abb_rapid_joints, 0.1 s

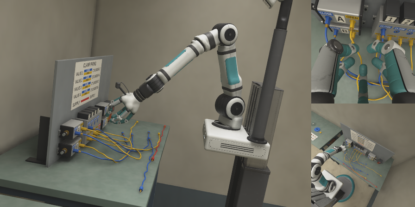R joints -27 11 125 101 -17 55, 604 194 199, 69 2 -73, -52 -69 -50, 36, tips 0 -26 147, 24 -8 147, 16 21 146, -15 21 147, -25 -8 147. Torso joints 702. Base. Camera 285 1620 565, 9 -98 -19, -98 -12 15
MoveAbsJ [-26.9,11.2,124.9,100.9,-17.3,54.9], vmax, fine, tool0;
g_MoveTo 36.5;
Set_thumb [0.0,-26.2,146.6];
Set_index [24.4,-8.3,146.7];
Set_middle [15.6,21.4,146.2];
Set_ring [-15.1,21.2,146.6];
Set_little [-24.6,-8.0,146.5];
Set_torso [701.8];
Set_base [0.0,0.0,0.0];

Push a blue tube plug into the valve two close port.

MoveAbsJ [-21.4,8.2,129.3,91.3,-12.2,38.4], vmax, fine, tool0;
g_MoveTo 36.8;
Set_thumb [0.0,-26.3,147.0];
Set_index [24.7,-8.3,147.3];
Set_middle [15.8,21.8,146.2];
Set_ring [-15.5,21.8,146.1];
Set_little [-24.5,-8.5,146.7];
Set_base [0.3,0.0,0.0];
